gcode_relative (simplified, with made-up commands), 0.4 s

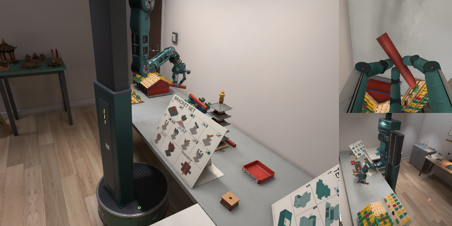R 402 23 200, 6 6 -100, -89 45 -3, 17, tips 0 -13 151, 21 12 154, -10 6 153. Base. Camera -648 -1053 729, 60 66 -45, 75 -66 5

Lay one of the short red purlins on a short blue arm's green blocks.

G91 G1 X-35.4 Y-103.1 Z23.4 A-0.7 B-0.6 C-21.4 S1.8
